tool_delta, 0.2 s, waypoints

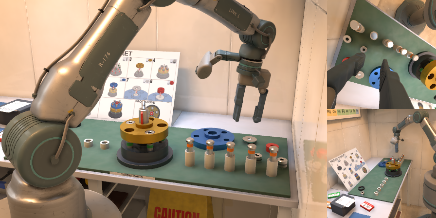R 219 397 1040, -14 99 1, -99 -14 9, 42. Base. Camera 556, 0 34 94, 100 1 0

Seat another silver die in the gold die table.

R494462536501498510500 B500500500
